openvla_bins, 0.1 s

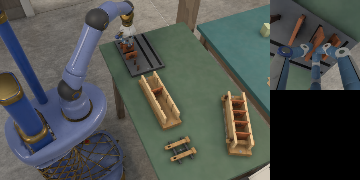R -40 -277 1521, 2 59 81, -37 -75 55, 3, tips 0 -12 145, 6 6 143, -5 6 143. Base. Camera 1153, -1 -59 -81

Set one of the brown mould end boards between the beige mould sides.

134 131 111 128 128 128 27 128 128 128 128 128 128 128 128 128 128 128 128
